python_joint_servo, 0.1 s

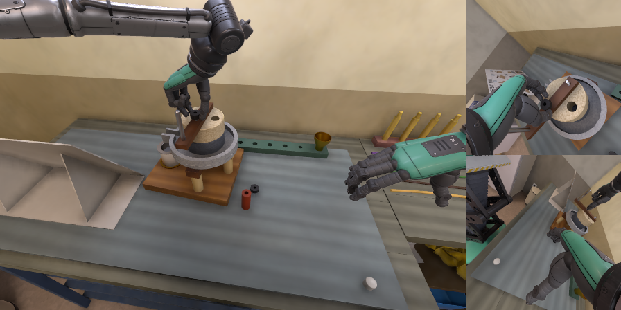R joints 78 81 -69 115 121 -75 -60, 383 -245 216, 0 0 -100, -1 100 0, 96, tips 15 -27 114, 21 120 115, 4 120 116, -13 121 113, -28 117 92. L joints 120 28 -111 90 80 -101 122, 549 168 268, 0 0 -100, -40 -91 0, 29, tips 15 -25 125, 23 -68 126, 6 -68 125, -10 -40 66, -21 -39 60. Torso joints 279. Base. Head 8 38. Camera 124 12 538, 72 11 -68, 14 -99 -1
right.servo_j([1.355, 1.406, -1.208, 2.000, 2.103, -1.304, -1.045])
right.gripper.move(0.096)
right.move_thumb(0.015, -0.027, 0.114)
right.move_index(0.021, 0.120, 0.115)
right.move_middle(0.004, 0.120, 0.116)
right.move_ring(-0.013, 0.121, 0.113)
right.move_little(-0.028, 0.117, 0.092)
left.servo_j([2.087, 0.488, -1.945, 1.565, 1.402, -1.766, 2.121])
left.gripper.move(0.029)
left.move_thumb(0.015, -0.025, 0.125)
left.move_index(0.023, -0.068, 0.126)
left.move_middle(0.006, -0.068, 0.125)
left.move_ring(-0.010, -0.040, 0.066)
left.move_little(-0.021, -0.039, 0.060)
torso.move(0.279)
base.move(0.000, 0.000, 0.000)
head.move(0.139, 0.664)

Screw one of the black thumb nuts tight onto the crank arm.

right.servo_j([1.355, 1.404, -1.209, 1.999, 2.103, -1.303, -1.046])
right.move_thumb(0.015, -0.028, 0.114)
right.move_middle(0.004, 0.121, 0.116)
right.move_little(-0.029, 0.118, 0.092)
left.servo_j([2.093, 0.312, -2.045, 1.290, 1.654, -1.891, 2.418])
left.gripper.move(0.021)
left.move_thumb(0.015, -0.027, 0.125)
left.move_index(0.023, -0.063, 0.126)
left.move_middle(0.006, -0.064, 0.125)
left.move_ring(-0.010, -0.041, 0.065)
head.move(0.136, 0.662)
